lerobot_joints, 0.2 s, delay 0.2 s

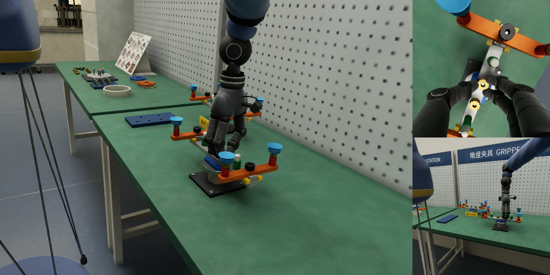R joints 97 67 -120 121 -68 -10 -58, 570 -436 106, 1 0 -100, -95 -32 0, 10, tips 0 -17 176, 15 17 178, -15 13 176. Torso joints 836. Base. Camera 152 -1046 446, 46 80 -38, 88 -48 6
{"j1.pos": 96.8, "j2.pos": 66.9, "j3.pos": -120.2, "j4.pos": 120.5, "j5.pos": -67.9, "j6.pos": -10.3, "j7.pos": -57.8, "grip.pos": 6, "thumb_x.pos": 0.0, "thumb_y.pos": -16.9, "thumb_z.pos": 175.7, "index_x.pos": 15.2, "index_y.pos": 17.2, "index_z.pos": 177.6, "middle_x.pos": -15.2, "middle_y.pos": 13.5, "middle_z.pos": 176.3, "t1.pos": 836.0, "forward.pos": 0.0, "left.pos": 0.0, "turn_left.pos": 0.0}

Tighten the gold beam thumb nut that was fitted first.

{"j1.pos": 97.2, "j2.pos": 67.2, "j3.pos": -120.4, "j4.pos": 120.6, "j5.pos": -67.7, "j6.pos": -10.2, "j7.pos": -41.8, "grip.pos": 0, "thumb_x.pos": 0.0, "thumb_y.pos": 23.0, "thumb_z.pos": 150.8, "index_x.pos": 15.2, "index_y.pos": -16.6, "index_z.pos": 160.6, "middle_x.pos": -15.2, "middle_y.pos": -14.8, "middle_z.pos": 162.3, "t1.pos": 835.3, "forward.pos": 0.0, "left.pos": 0.0, "turn_left.pos": 0.0}
